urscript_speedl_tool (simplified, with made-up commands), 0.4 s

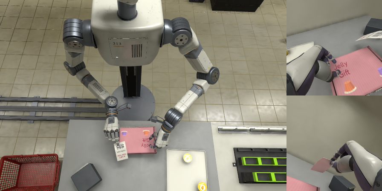R -99 1018 149, 18 49 -85, -2 -86 -50, 0, tips 15 42 124, 17 52 125, 6 45 63, -10 43 56, -22 42 51. L 83 1082 163, -47 88 2, -1 -3 100, 12, tips 15 -27 124, 15 -66 125, 6 -43 74, -10 -40 66, -21 -39 59. Base. Camera 1987, 3 92 38, 100 -4 0

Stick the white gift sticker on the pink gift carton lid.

right: speedl(in_tool([0.189, -0.073, -0.052, -0.05, -0.31, 0.17]), a=5)
right: rq_move(255)
right: set_thumb([0.000, 0.000, 0.000])
right: set_index([0.000, 0.000, 0.000])
right: set_middle([0.000, 0.000, 0.000])
right: set_ring([0.000, 0.000, 0.000])
right: set_little([0.000, 0.000, 0.000])
left: speedl(in_tool([0.000, 0.000, 0.000, 0.00, 0.00, 0.00]), a=5)
left: rq_move(223)
left: set_thumb([0.000, 0.000, 0.000])
left: set_index([0.000, 0.000, 0.000])
left: set_middle([0.000, 0.000, 0.000])
left: set_ring([0.000, 0.000, 0.000])
left: set_little([0.000, 0.000, 0.000])
set_base([0.000, 0.000, 0.000])
